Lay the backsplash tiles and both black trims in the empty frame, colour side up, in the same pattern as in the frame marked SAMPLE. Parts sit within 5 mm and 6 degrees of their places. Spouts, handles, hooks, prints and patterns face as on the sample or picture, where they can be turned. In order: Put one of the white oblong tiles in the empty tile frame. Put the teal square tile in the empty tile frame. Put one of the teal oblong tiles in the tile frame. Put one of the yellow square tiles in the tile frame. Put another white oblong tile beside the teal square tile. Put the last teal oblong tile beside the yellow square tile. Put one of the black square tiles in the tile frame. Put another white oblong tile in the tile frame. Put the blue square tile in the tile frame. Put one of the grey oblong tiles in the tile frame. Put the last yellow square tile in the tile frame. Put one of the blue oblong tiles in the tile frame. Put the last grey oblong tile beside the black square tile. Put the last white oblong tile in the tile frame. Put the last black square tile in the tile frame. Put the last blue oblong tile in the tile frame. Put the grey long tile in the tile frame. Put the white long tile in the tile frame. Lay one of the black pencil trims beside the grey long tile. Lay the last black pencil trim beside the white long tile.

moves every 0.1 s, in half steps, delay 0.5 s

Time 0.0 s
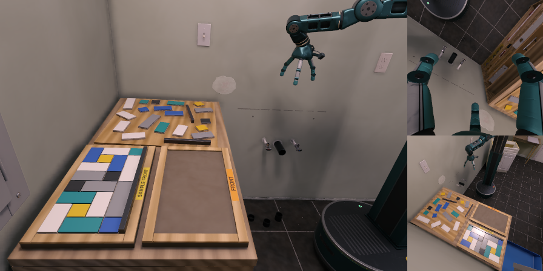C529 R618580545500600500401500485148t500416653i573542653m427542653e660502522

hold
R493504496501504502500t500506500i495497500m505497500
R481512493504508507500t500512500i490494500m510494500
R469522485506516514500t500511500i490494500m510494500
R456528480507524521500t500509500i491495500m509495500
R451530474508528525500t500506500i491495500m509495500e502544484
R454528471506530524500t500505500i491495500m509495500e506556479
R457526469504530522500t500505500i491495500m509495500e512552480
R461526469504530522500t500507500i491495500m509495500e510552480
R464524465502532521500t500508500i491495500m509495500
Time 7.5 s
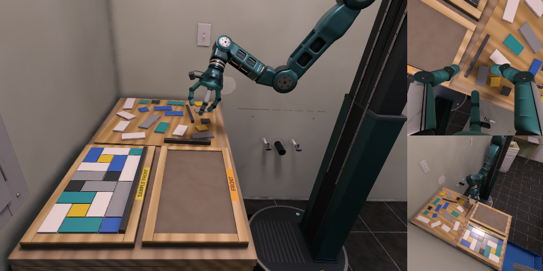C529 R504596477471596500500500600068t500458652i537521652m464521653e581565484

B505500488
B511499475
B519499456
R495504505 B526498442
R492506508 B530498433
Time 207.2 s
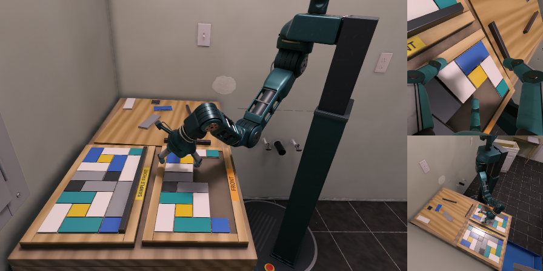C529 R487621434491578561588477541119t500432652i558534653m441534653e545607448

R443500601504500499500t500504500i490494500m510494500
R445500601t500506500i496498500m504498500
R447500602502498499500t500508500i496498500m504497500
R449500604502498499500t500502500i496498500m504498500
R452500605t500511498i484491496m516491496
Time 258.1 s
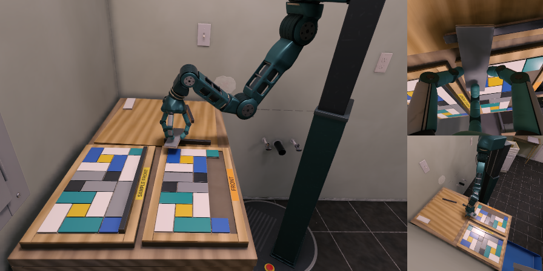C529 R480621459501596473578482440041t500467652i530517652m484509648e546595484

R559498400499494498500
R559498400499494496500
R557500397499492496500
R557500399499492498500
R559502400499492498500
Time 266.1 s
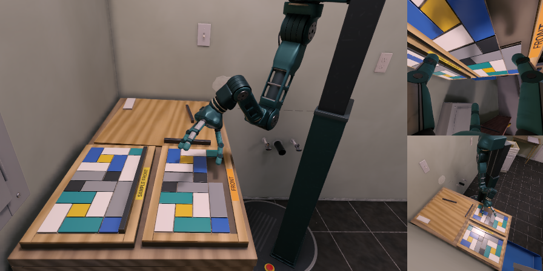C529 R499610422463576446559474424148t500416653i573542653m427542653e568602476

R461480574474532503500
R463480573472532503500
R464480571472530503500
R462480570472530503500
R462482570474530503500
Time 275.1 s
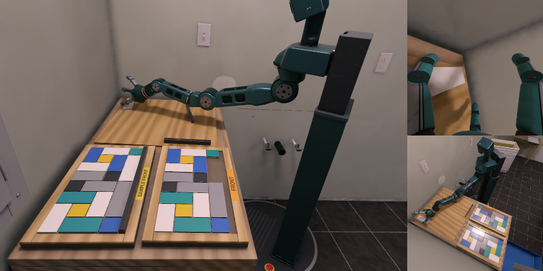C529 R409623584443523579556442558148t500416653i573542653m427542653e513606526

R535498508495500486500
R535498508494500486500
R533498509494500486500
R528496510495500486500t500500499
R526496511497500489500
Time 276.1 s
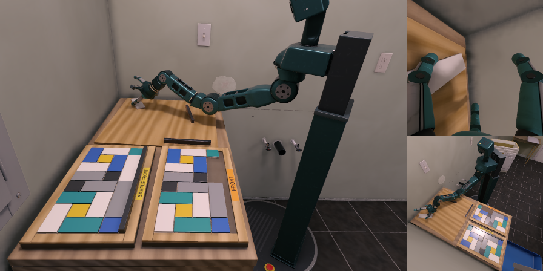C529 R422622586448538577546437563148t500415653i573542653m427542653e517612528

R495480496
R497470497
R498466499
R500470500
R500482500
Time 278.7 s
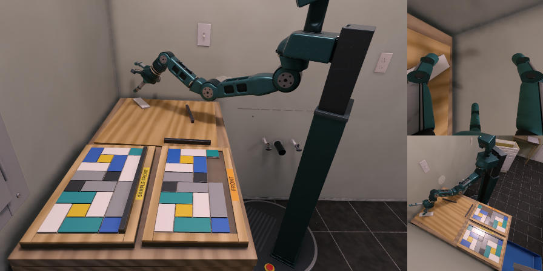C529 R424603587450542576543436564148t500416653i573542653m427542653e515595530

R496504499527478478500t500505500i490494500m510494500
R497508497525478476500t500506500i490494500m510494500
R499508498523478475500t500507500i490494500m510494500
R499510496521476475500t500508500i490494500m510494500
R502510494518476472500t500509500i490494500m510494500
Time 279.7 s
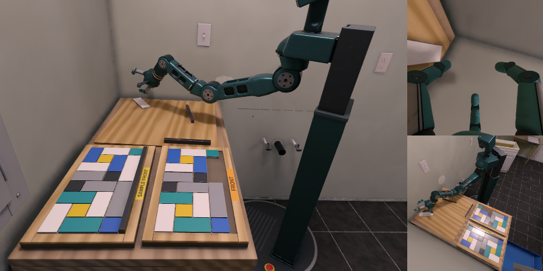C529 R421605586432528568499407537089t500441653i543525653m457525653e516598529

R507514491511476468500t500502500i499499500m501499500
R507514491510474470500t500505500
R507516491510474470500
R507514491508474469500
R507512491508472469500t500501500
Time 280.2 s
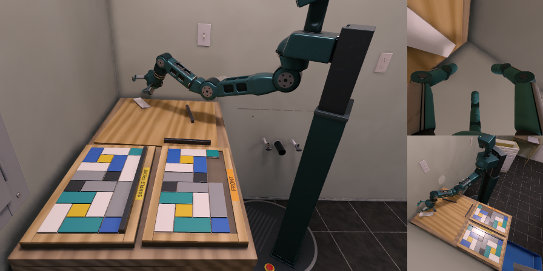C529 R422609584428539558467408521074t500452653i538522653m462522653e515594530

R507510491510472472500
R507512491509472474500
R505512491509470475500
R502508492510468478500
R504508495512466478500
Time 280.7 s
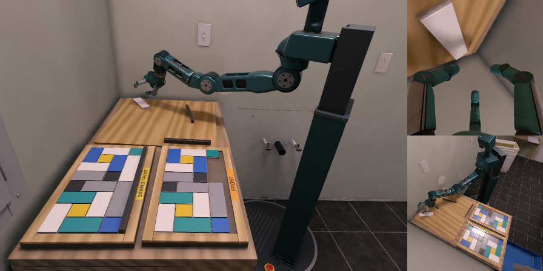C529 R424613582428553545441419502068t500457653i536521653m464521653e513587531

R501506496514466479500
R499506496514466481500
R497504497515466483500
R496504499516466486500
R494504498518466488500
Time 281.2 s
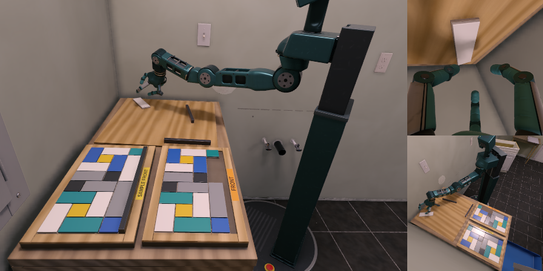C529 R425616579431565531428435477068t500457653i537521653m464521653e512580531

R494504498520466489500
R494504500521466491500
R491500502521466491500
R491500502523466492500
R491498502523466492500
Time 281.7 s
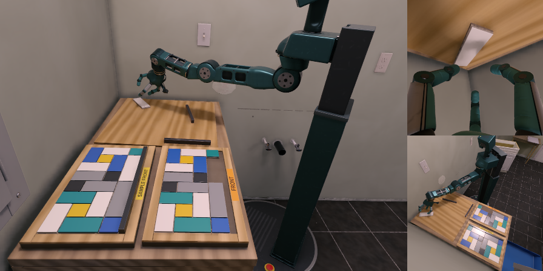C529 R425618578434572520431451447068t500457653i537521653m464521653e511574531

R493500502525468492500
R491498504525468492500
R491498502525470492500
R491498502525470492500
R491498502527470493500
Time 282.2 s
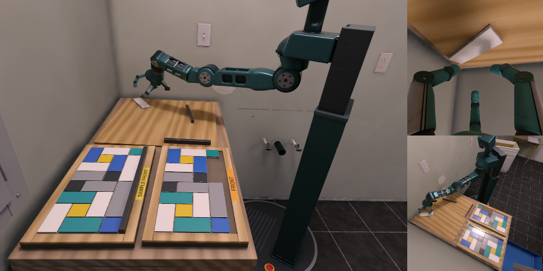C529 R423618578435575514446467422068t500457653i537521653m464521653e511579531

R491498504527470491500
R493500502528472489500
R493498502528472489500
R493500502528472489500
R493500504528472489500
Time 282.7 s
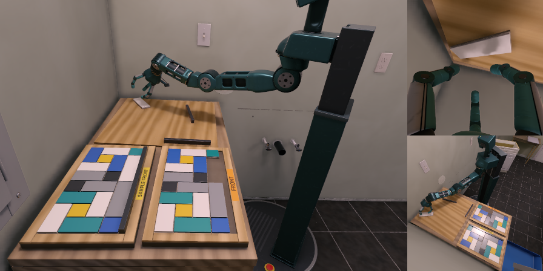C529 R421618579437576512472492404068t500457653i537521653m464521653e512585530

R495502503530474490500
R495504503530476488500
R495506503531476486500
R495506503531476486500
R497510503529478483500
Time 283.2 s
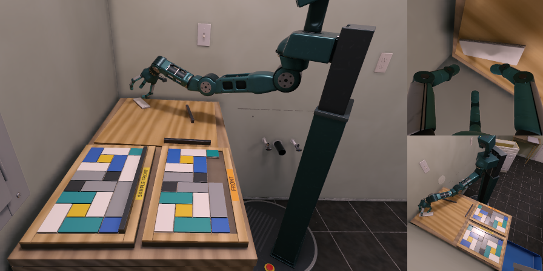C529 R419618580441579516497518402068t500457653i537521653m464521653e513589529

R498510506529480483500
R498510506530482481500
R500514506531482479500
R502516507531484477500
R502520507531486479500
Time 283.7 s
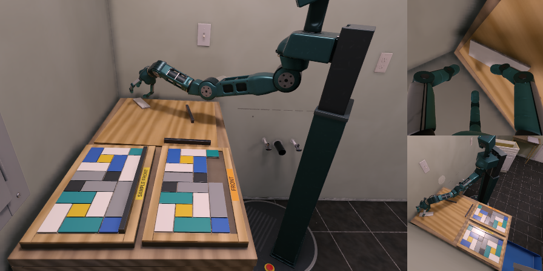C529 R418619581446580525522542412068t500457653i537521653m464521653e513593527

R503518505526488482500
R503514503518492486500
R501508502508496492500
hold
hold
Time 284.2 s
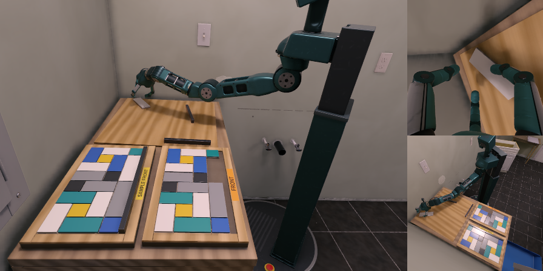C529 R418623583455580539544558431068t500457653i537521653m464521653e513594525

R502500501
hold
hold
R498514499502500501500
R498530501
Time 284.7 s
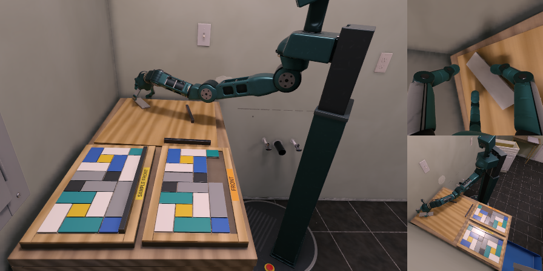C529 R418625583460579546552561440068t500457653i537521653m464521653e513595524

R498536499
R500528500
R500520500
R500514500t500503500i497498500m503498500
R500506500t500509500i492496500m508496500
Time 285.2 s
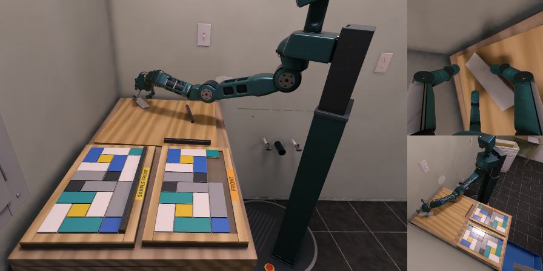C529 R418627584459579546552562441068t500457653i537521653m464521653e513595524

R502506499t500512500i489494500m511494500
R502506499t500506500i496498500m504498500
Rt500502499i496497498m505497498
Rt500503498i492495496m509495496
R501504498t500506498i488493496m512493496
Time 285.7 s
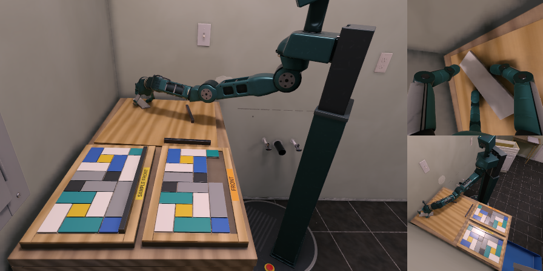C529 R418632584459579547552562441065t500459653i535520653m465520653e513595524

Rt500505498
hold
R500502500
hold
hold
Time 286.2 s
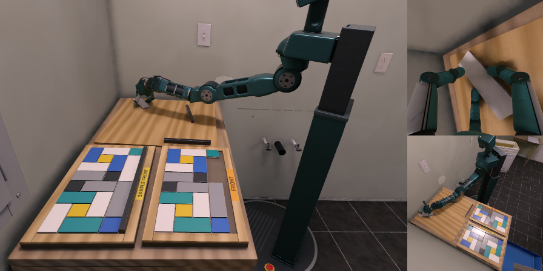C529 R419633583459579547552562441050t500469651i530517652m470517652e513596524

R500498500
R500490500
R499476502
R499464502m511494496
R500470500
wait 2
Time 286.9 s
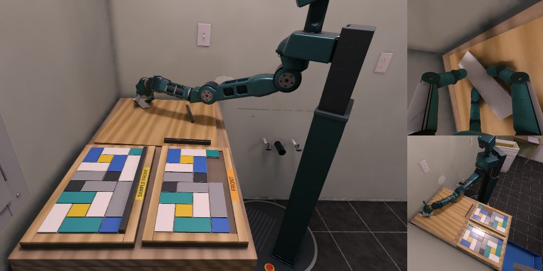C529 R419633583460579546552562441047t500473650i530517652m470517652e514597524

hold
hold
R502494501
R502486501e500490500
R500474500e500474500
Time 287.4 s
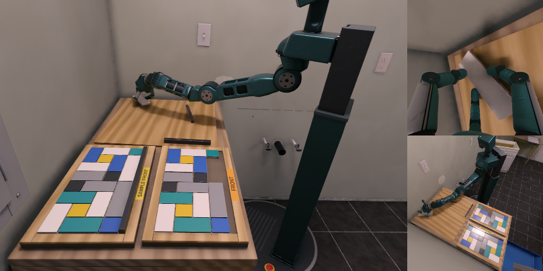C529 R419628583459579546552562441047t500473650i530517652m470517652e513597524

R500462500e500460500
R500452500e500456500
R502446499e500456500
R502446501e500456500
R500452500e500454500
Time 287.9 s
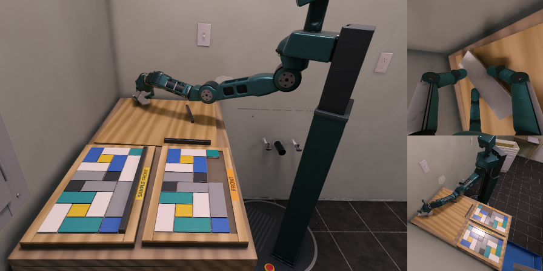C529 R419626583459579546552562441047t500473650i530517652m470517652e514596524

R500456500e500456500
R501454498e500456500
R501452498e500454500
R500452500e500454500
R500458500e500458500
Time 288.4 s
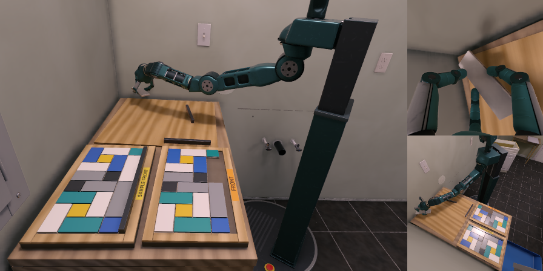C529 R419614583459579547552562441047t500473650i530517652m470517652e513585524

R502458501e500460500
R500458500e500456500
R500454500e500456500
R500456500e500458500
R502460499e500460500
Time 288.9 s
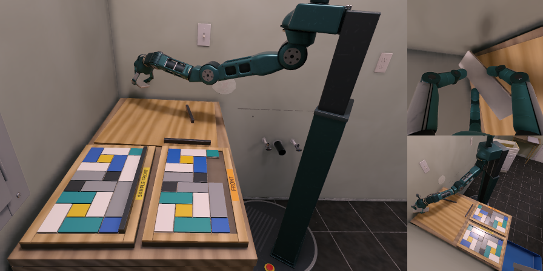C529 R419602583459579547552562441047t500473650i530517652m470517652e513574524

R502458501e500456500
R500456500e500454500
R500462500e500456500
R501474498e500466500
hold
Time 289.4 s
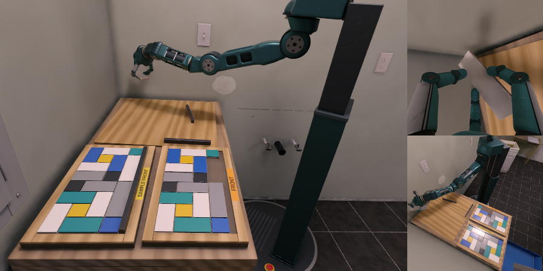C529 R419593583459579546552562441047t500473650i530517652m470517652e513563524

hold
hold
hold
hold
hold
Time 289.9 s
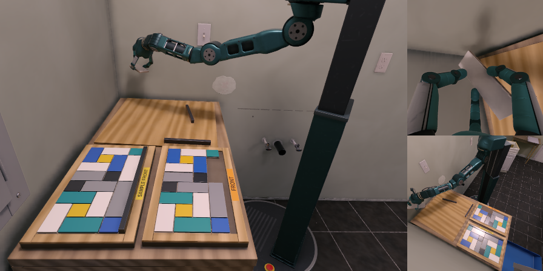C529 R419583583459579546552562441047t500473650i530517652m470517652e513553524

R506498493495500505500
R512500487487502511500
R519506476477504516500
R522506471469504521500
R525508468467504522500
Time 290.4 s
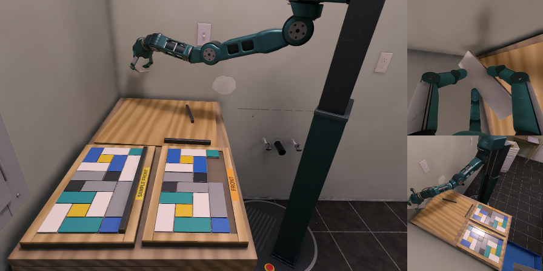C529 R419583583459579546552562441047t500473650i530517652m470517652e513552524

R526508466467504522500
R526508466465506522500
R526508466465506522500
R525508468465506522500
R526510466466506520500
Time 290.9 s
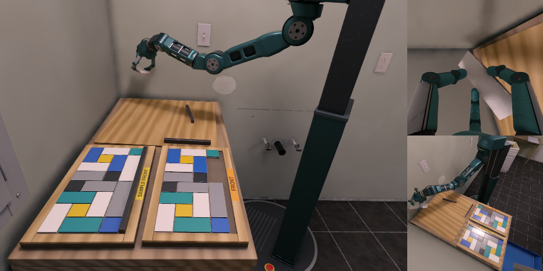C529 R422585578450580533543556429047t500473650i530517652m470517652e518562523

R524508465464506519500
R524508465464508519500
R525508468464508519500
R526510466464508517500
R526510466464508517500
